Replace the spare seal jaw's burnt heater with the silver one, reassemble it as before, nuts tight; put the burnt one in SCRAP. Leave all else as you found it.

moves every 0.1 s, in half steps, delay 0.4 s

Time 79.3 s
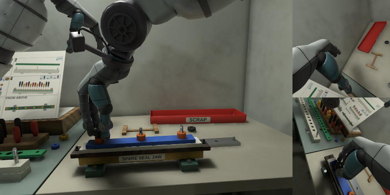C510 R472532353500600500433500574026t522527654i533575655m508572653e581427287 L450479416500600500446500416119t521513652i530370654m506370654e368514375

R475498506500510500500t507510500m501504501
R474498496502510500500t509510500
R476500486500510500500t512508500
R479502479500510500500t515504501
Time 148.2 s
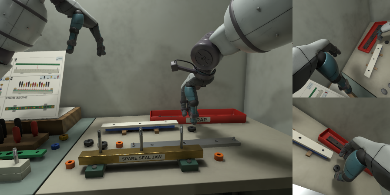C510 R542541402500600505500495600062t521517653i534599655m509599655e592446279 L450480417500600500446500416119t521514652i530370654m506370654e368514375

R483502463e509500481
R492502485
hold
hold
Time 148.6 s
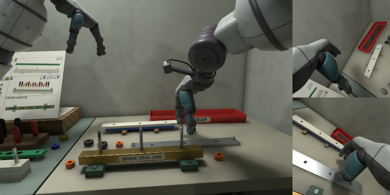C510 R533541383500600505497495600062t521517653i534599655m509599655e598446267 L450479417500600500446500416119t521514652i530370654m506370654e368514375

R500500500
R498508500
R498522502500498500500
R499536504
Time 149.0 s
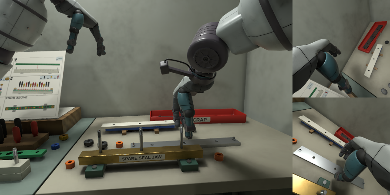C510 R531541378500600504496496600062t521517653i534599655m509599655e599446265 L450479417500600500446500416119t521514652i530370654m506370654e368514375

R500540502
R500534500
R500526500e497512508
R500516500e497504506
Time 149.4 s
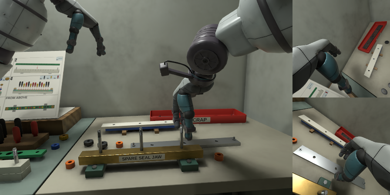C510 R531543378500600504496496600062t521517653i534599655m509599655e599447265 L450479417500600500446500416119t521514652i530370654m506370654e368514375

Re500502502
hold
hold
hold
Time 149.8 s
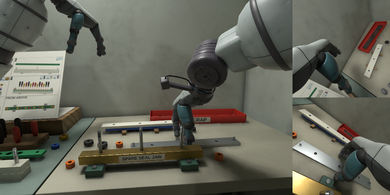C510 R531551378500600504496496600062t521517653i534599655m509599655e599452267 L450479417500600500446500416119t521513652i530370654m506370654e368514375

R499502510
R499502518
R498502524t501501500
R500502524
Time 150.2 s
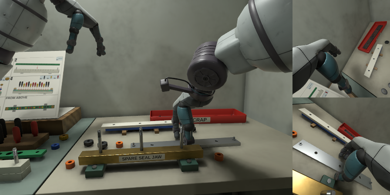C510 R531551378500600503495497600062t521517653i534599655m509599655e599452267 L450479417500600500446500416119t521514652i530370654m506370654e368514376

R500502526t501505500
R500500526
R500500526t501506500
R501502522t500506500
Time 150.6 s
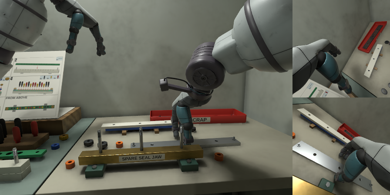C510 R531551380500600503495497600065t521514653i534599655m509599655e598452269 L450479417500600500446500416119t521514652i530370654m506370654e368514375

R500502514t500506499
hold
hold
Rt500504500
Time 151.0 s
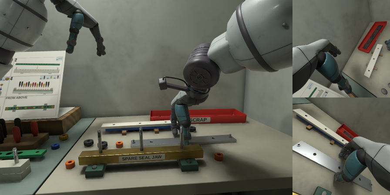C510 R531551386500600503495497600064t522515653i534599655m509599655e596452273 L450479417500600500446500416119t521514652i530370654m506370654e368514375

R500500500500500500500
Rt500502500
R500498502
R500486502
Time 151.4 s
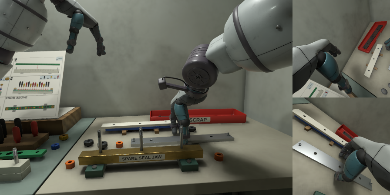C510 R531551387500600503495497600061t522518653i534599655m509599655e595453274 L450479417500600500446500416119t521514652i530370654m506370654e368514375

R500472500t499500500e498476498
R500460500t499498500e499468496
R500458500t500497500e499466494
R501470496500500502500e503478490
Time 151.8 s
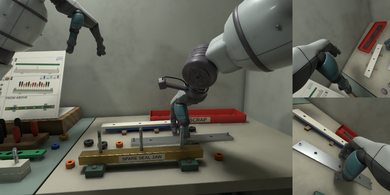C510 R531551388500600503495497600059t522520653i534599655m509599655e595453274 L450479417500600500446500416119t521514652i530370654m506370654e368514375

R503480496499500504500e506488487
R501498494
R500498500500500502500
hold
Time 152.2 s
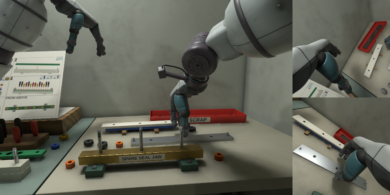C510 R530544387500600503495497600060t521518653i534599655m509599655e595447273 L450480417500600500446500416119t521514652i530370654m506370654e368514375

hold
hold
Rt500496501i499505501m500494498
Rt500487502i496515502m498478486
Rt500477501i494524500m498463465
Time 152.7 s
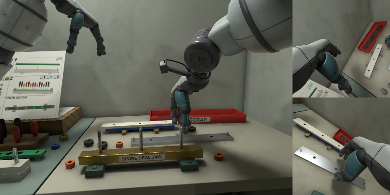C510 R530542387497600503495497600062t521517653i534599655m509600655e596446272 L450479417500600500446500416119t521514652i530370654m506370654e368514375

Rt500475498i492522497m500464450
Rt500483497i492514496m500482459
Ri496507498m501493481
Ri497502499m501497491
Rm501499494
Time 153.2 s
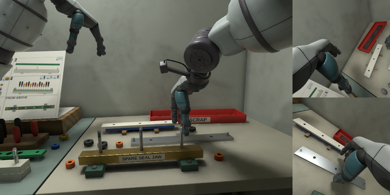C510 R530542387497600503495497600071t521503655i530616656m508574637e596446272 L450479417500600500446500416119t521514652i530370654m506370654e368514375

hold
hold
hold
hold
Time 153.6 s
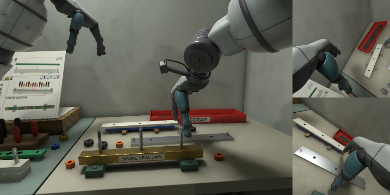C510 R530542387497600503495497600085t521487652i523630653m508554598e596446272 L450479417500600500446500416119t521514652i530370654m506370654e368514375

R500500498500500502500t500503501i500490502
R501500496499500504500t500506501i500486502
R501502494499500506500t500509501i500485501
R501502494499500506500t500510500i500488500
R501502496501500506500t500510500i500490500
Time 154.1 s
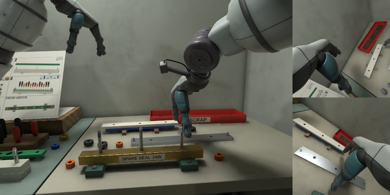C510 R530542387497600503495497600085t521486652i522629653m509555593e596446272 L450479417500600500446500416119t521514652i530370654m506370654e368514375

R501500496501500506500t500510500i500490495
R499502496t500511500i501490489
R499500496499500504500t500510499i500494492
R500504498t501510494i501496492
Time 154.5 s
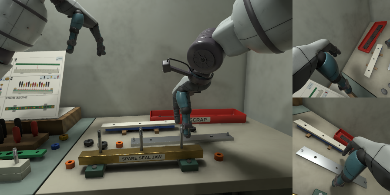C510 R531542386494600503496497600064t521498653i522610654m509555593e597447270 L450479417500600500446500416119t521514652i530370654m506370654e368514375

R502506498t502511486i501497493
R500508498t502509492i500499500
R500508500t499507501i501493496m500500498
R500508500t499499499i500499498m499500500
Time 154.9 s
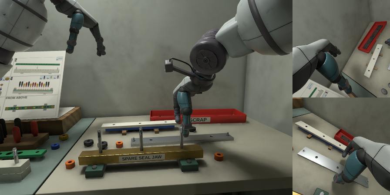C510 R530542385491600503496496600046t521510653i522598645m509555593e598448269 L450479417500600500446500416119t521514652i530370654m506370654e368514375

R500508500t500501496i500500501
R500508500t500506495i500497501m500500498
R500508500t500499496i500501499m500500501
R500508500t500499500i500500499m500500501
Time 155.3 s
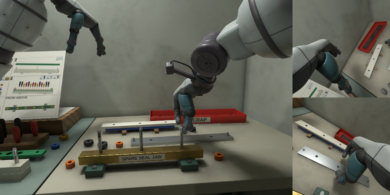C510 R530544385490599503496497600031t523522646i524592640m509555592e598449268 L450479417500600500446500416119t521514652i530370654m506370654e368514375

R500508500t501504499i501496498m500500498
R500508500t500499499i500501500m501500500
R500508500t500503498i500498499m500500499
R500508500t500496497i499505499m500500502e497500506
